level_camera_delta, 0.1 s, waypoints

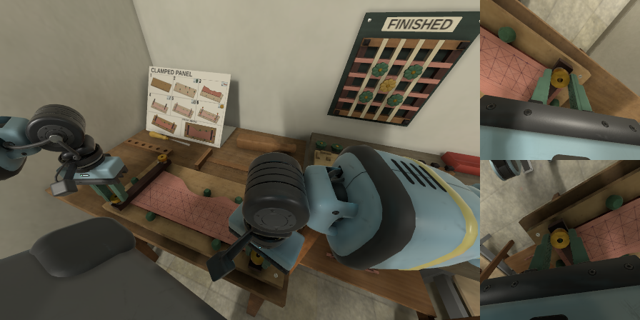R 37 360 117, -2 100 0, -81 -1 59, 28. L -336 359 261, 0 100 -1, -100 0 -2, 28. Base. Head 29 41. Camera 1230, 0 66 75, 100 0 0

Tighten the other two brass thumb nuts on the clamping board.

R500500500499584500472 L499500500500584499472 B500500500
